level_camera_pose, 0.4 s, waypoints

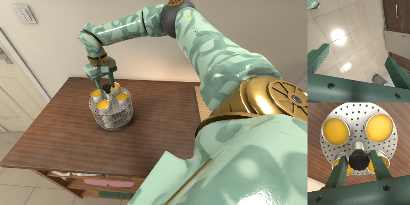R -205 402 485, 0 100 0, -74 0 -68, 44. L -373 286 -63, -13 86 -50, -56 -48 -68, 110. Base. Head -53 46. Camera 614, 0 72 70, 100 0 0
R449601371500600500426500432044 L407571234487586450444452432110 B500500500 E500500

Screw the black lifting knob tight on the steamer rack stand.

R449600371500600500426500433038
